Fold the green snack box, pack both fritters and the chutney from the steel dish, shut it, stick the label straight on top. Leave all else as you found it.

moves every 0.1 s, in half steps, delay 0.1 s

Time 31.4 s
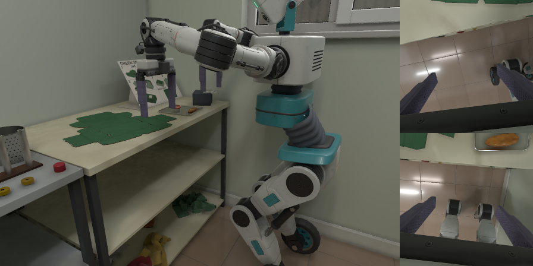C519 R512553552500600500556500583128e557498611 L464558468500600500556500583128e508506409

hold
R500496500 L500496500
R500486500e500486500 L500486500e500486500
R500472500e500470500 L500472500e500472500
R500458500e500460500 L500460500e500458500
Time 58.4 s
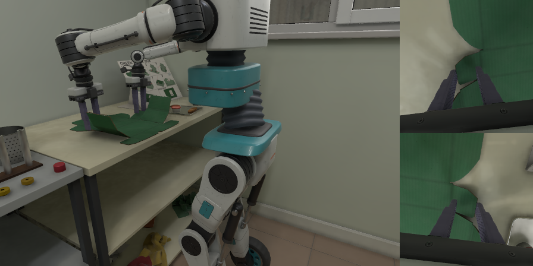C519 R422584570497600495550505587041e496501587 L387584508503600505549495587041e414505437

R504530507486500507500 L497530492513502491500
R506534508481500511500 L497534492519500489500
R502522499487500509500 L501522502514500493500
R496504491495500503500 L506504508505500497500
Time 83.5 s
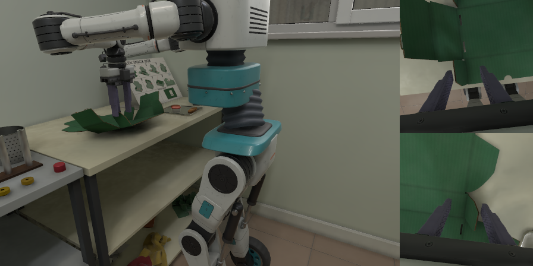C519 R404581562503600498548500588064e476500554 L423566493499600501548500588058e412496418

L500500500500500500460
R500500500500500500460 L500500500500500500468
R500500500500500500464
hold
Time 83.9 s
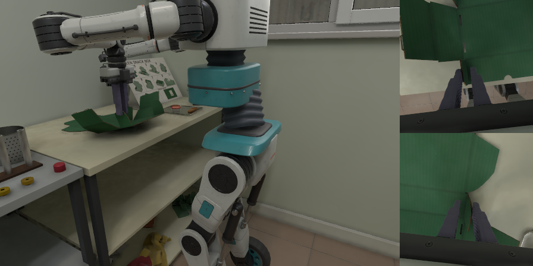C519 R404581563503600498548500588026e476500554 L423566492499600501548500588018e412496418

hold
hold
hold
R498498501502500503500 L503504501
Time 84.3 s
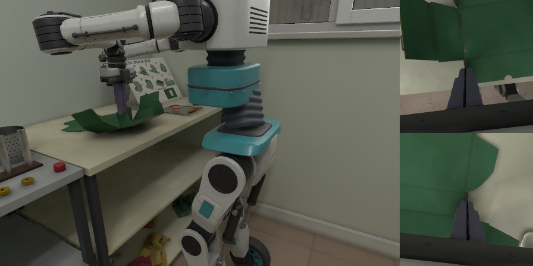C519 R404581563503600499548500588002e476500554 L423566492499600501548500588002e412496418

R503496501504502507500 L506512501
R510496501505502511500 L511518502500502500500
R514494500504502514500e536482579 L513520501
R514494500507500514500 L514524503499502498500
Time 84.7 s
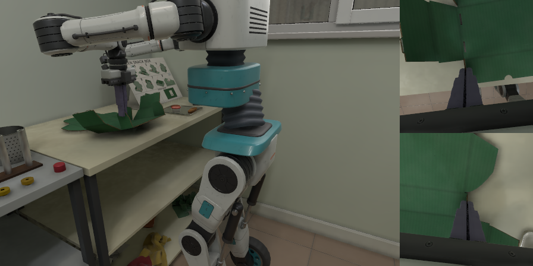C519 R405580563498600502548499588002e480499566 L424568493498600501548500588002e412497418

R518492498512500521500 L517536503499502496500
R522490497513502527500 L518542505497502492500
R527490497515502529500 L511524509492502484500
R527492497515502529500 L505506511488502479500
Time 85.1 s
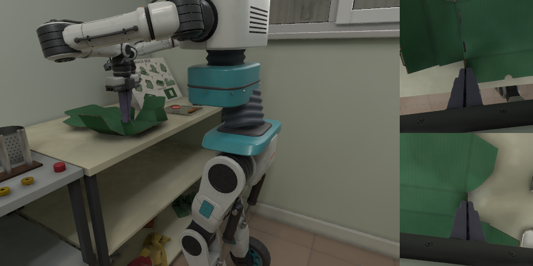C519 R409578563481598511549499587002e490494581 L427575493499600500548500588002e413501420

R527492497515500529500e532482534 L502500511489502476500
R527494497515502526500 L502498511489502476500
R527496497515502526500 L502498511489502476500
R527496497515502529500 L501500512490502478500e502500535
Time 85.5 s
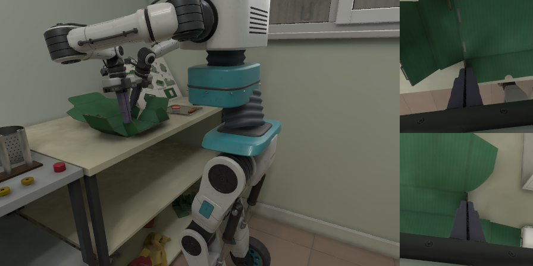C519 R415576562460588523549499587002e498490590 L427576496515598491549501587002e413502428

R528498495515500529500 L499502510490502478500
R528498495516500528500 L499500510490502478500
R528500495516502528500 L501502512490500478500
R527500497516502528500e503532498 L499502510490500478500
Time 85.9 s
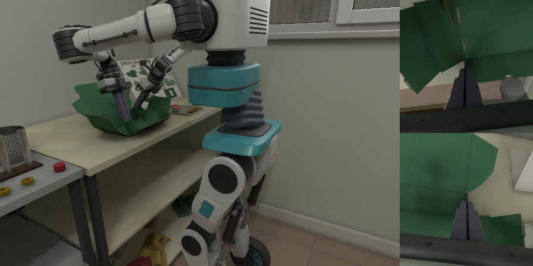C519 R421575561443575532549500587002e503494593 L427576498529594483549501587002e413503436

R527502497516500528500e500534493 L498502511490500478500
R527502497516500528500e501542490 L499504510489500481500
R524504496514500524500e499542488 L500504507492502484500
R517502496511500519500e497532488 L499502506494502487500
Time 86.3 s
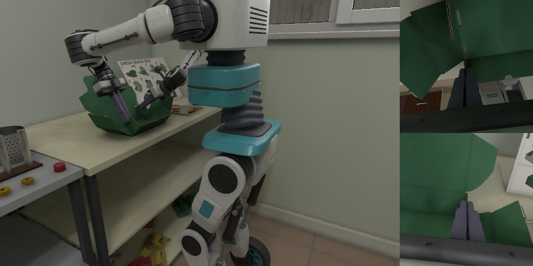C519 R428575560426553542550500587002e504503592 L427576501545586474549500587002e416505447

R509502499507500510500 L499500503497500492500
R502500499 L501500502
hold
hold
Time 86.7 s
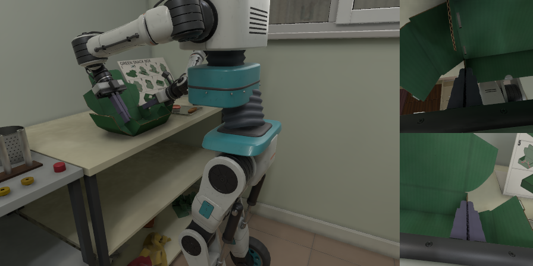C519 R431575559422544545550500587002e503507591 L427576501549582472550500587002e418506451

hold
L492510506506500508505
L481520511511500517500
L472532516515498526500
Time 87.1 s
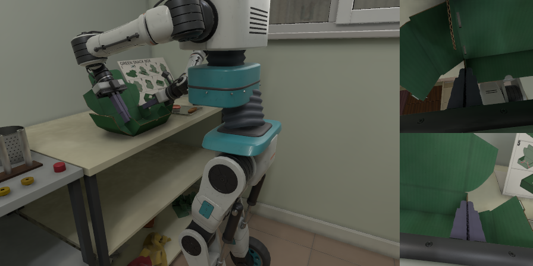C519 R431575560422544545550499587002e503507591 L426576502547584472550500586002e418506451

L466542518518498534500
L472546516521498534500
L477546513521498534505
L484542508518498531500
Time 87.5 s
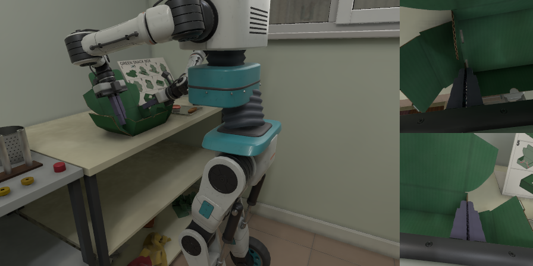C519 R430575560422544545550500586002e503507590 L420581505529594483551500586003e416505445

L491536504515498526500
L497528502510498515500e495500479
L502520499503498505500
hold
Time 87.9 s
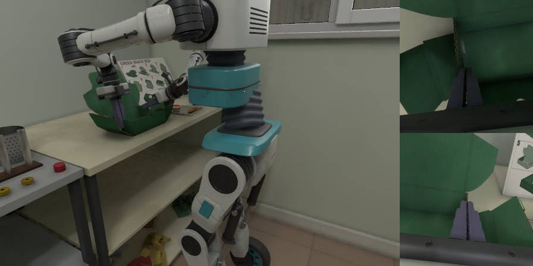C519 R431575560422544545550500587002e503507591 L418584506516598491550500586002e414505439

L503516498501498502505
R501502497498500501506 L503514498
R506510494 L503514498501500502500
R512518489
R519526485499498498500
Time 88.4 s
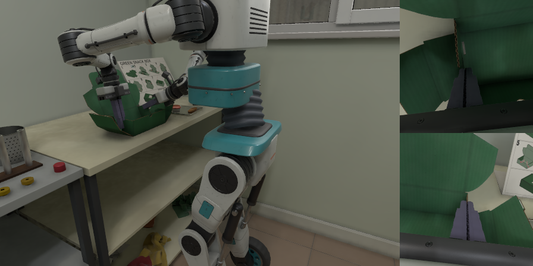C519 R431575559422543546551500586002e503508590 L418585506516598491550500587002e414504439

R525534483e511524498
R527538482494498492506e517530500
R523536484e518528502
R515528490 L503514498
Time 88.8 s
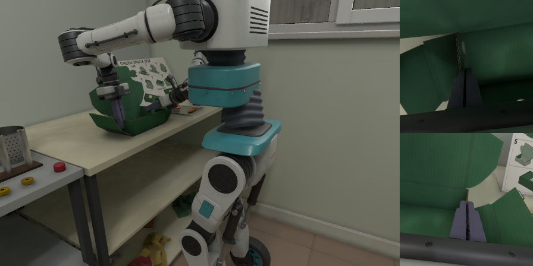C519 R435578557421540547551500586003e504514589 L418585506515598491550500586002e414504439

hold
hold
L503514498500498500540
L503514498500498500540
L503514498501500502540
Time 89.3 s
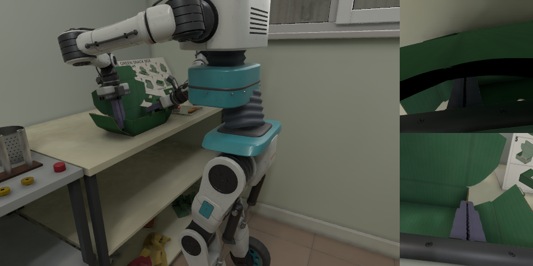C519 R435578557421541546551500586002e505515589 L418585506515598491550500587002e414504439

L500508500501500502540
L497500499500500500522
hold
R510524493497498495500
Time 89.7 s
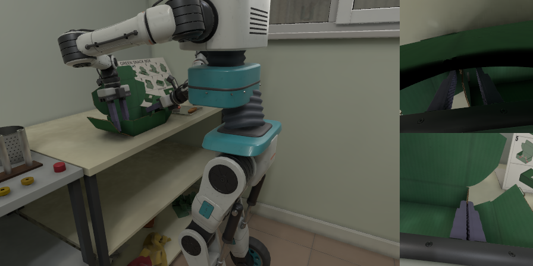C519 R435579557421542546551500586003e506515589 L419586506515598491550500587042e414505439

hold
hold
hold
L498482501504500507500
L494450502511500519500
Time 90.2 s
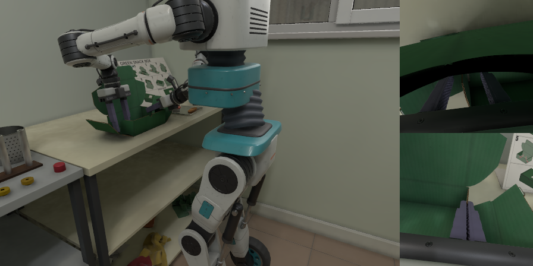C519 R435579557421541546551500586002e506515589 L419586506515598491550500587056e414505439

L488422496513498523500
L477408484510500515500
L465412466506500508500
L457428447e496458440
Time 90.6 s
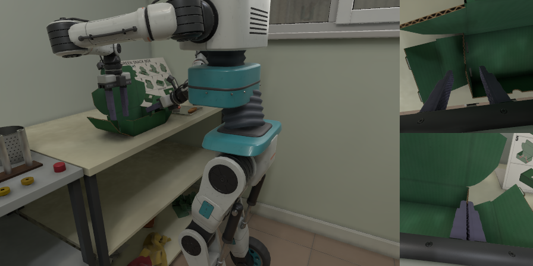C519 R435579557421541546551500586002e506515589 L416571504501600500550500587056e412497430

L450454430e501468430
L447480415
L446498409
L445506407
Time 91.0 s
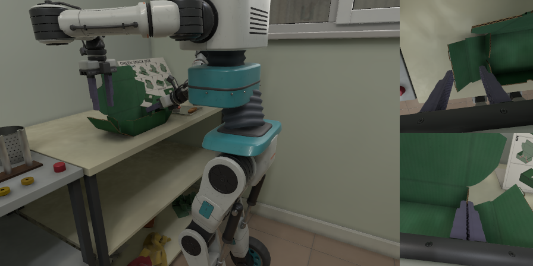C519 R435579557421541546551500586002e506515589 L405559489500600501550499587056e412491414

L452526421498500501500
L467560447501500504500
L488574482503500508500
L511562519506500513500e501516502
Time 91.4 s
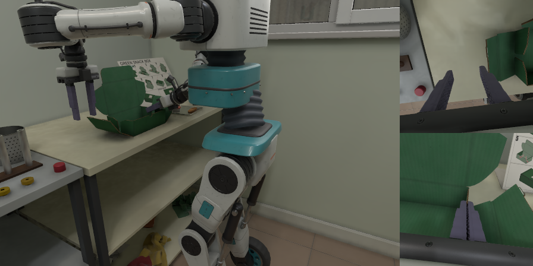C519 R435579557421541546550500586002e506515589 L396566472499600501550499587056e416493399

L529528550508500516500
L541482571508500516500
L546460580511500519500
L545462581514500524500
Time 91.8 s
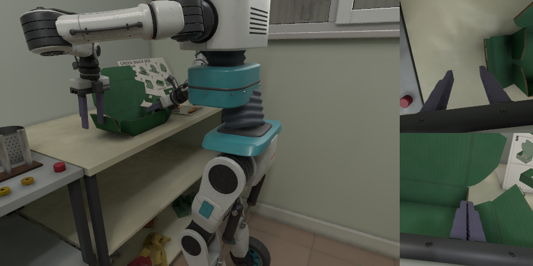C519 R435579557421541546551500586002e506515589 L401572481488599507550500587056e415495403

L542476573516500528500
L537492566519500528500
L534514557518500527500
L528534546516500528500e500534546
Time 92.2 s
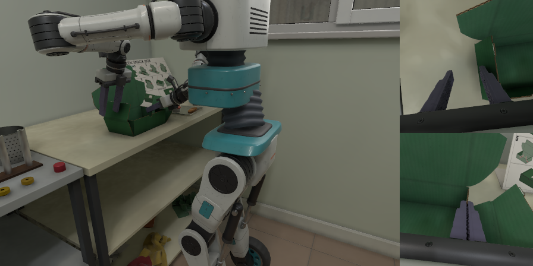C519 R435579557421541546551500586002e506515589 L409566496470594517550501587056e413497413

L525548537516500528500e505544543
L519556528516500528500e510556537
L512560518515502526500e513556527
L506560506512502521500e516552513
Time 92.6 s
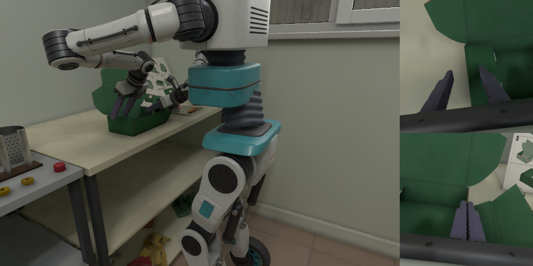C519 R435579557421542546550500586002e506515589 L416574506447579530549499587056e414507423

L499548491506500516500
L496528491
hold
hold
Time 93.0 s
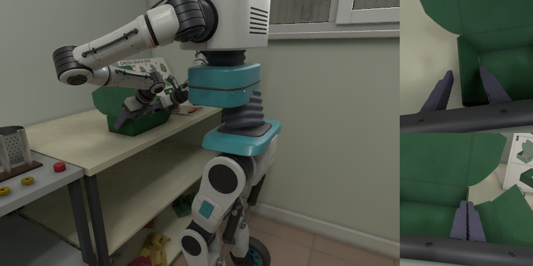C519 R435579557421542546550500586002e506515589 L417582507438570536550499587056e416515424

hold
L497502499
L497502499500500500460
L497502499500500500460
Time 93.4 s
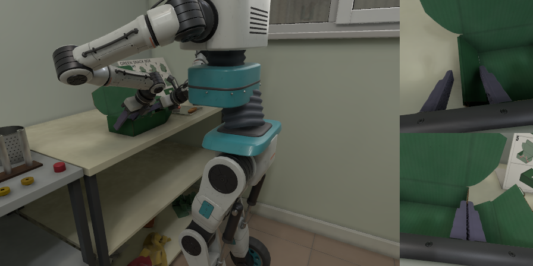C519 R435579557421542546550500586002e506515589 L417583507439571536550500587056e416515424

L497502499498498501460
hold
L498502501499500498460
L497502499499500498474
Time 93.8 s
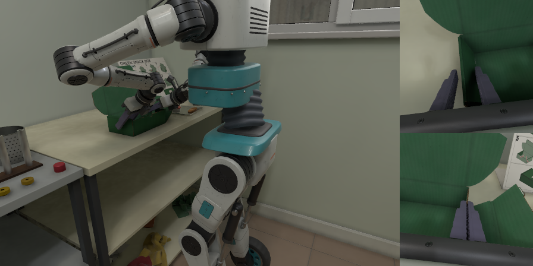C519 R435579557421542546550500586002e506515589 L417583507438570535550500587026e416515425

L496500498
hold
hold
hold
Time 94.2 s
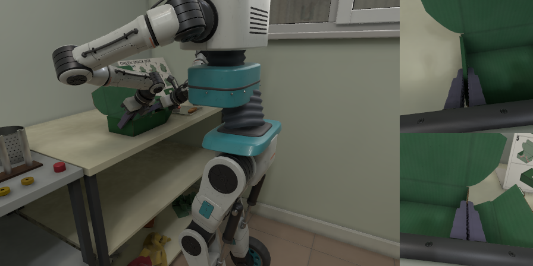C519 R435579556421542546550500586002e506515589 L417583506439571535550500587008e416515424

hold
hold
hold
R509524496497498495514 L502500506503500501509
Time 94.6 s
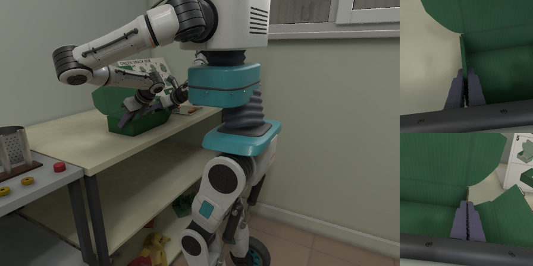C519 R435579556421542545550500587002e506515589 L417583506439571534550501587008e416515424

hold
hold
hold
L501500504502500499509
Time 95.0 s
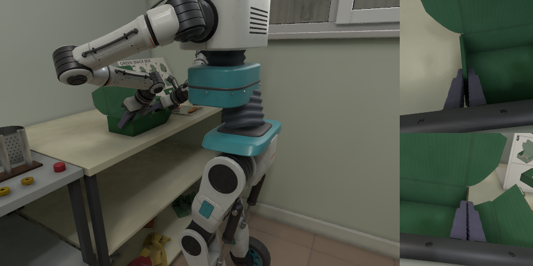C519 R435579556421542545550500587002e506515590 L417583506439571535550501587009e416515424

hold
R509512499
R509482499497500495500
R507456496494500492500 L501500504500500500500
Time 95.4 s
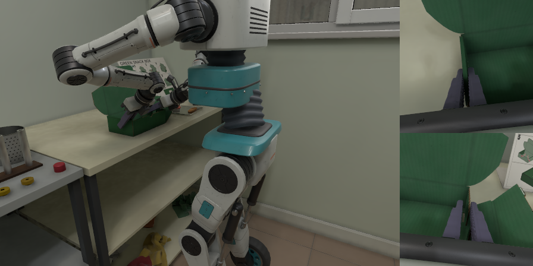C519 R436579556422543545549500587016e506514590 L417583507439571535550500587009e416515424

R503454493492502484500e498456516
R501470487485502474500e495450513
R502480484482500469500
R503484483482500469500
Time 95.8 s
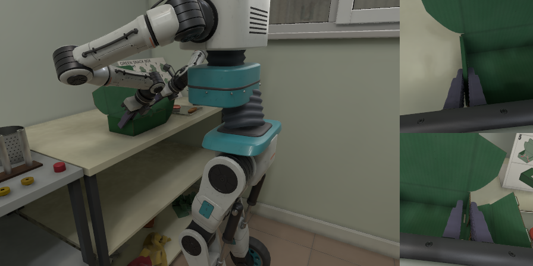C519 R437571554428556541550500587016e506506593 L417583507439571535550500587009e416515424

R502486477482500469500
R495490475483500468500
R486494468482500469500e473470485
R480498460482500469500
